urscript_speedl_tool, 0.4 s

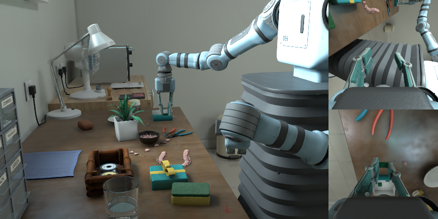R -3 364 1452, 0 100 2, -99 0 -11, 21. L 173 265 800, 17 41 90, 8 -91 40, 60. Camera 430, -1 24 97, 100 2 0

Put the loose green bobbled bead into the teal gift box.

speedl(in_tool([-0.173, 0.010, 0.003, -0.16, -0.60, -0.25]), a=5) # right
rq_move(220) # right
speedl(in_tool([0.000, 0.000, 0.000, 0.00, 0.00, 0.00]), a=5) # left
rq_move(127) # left
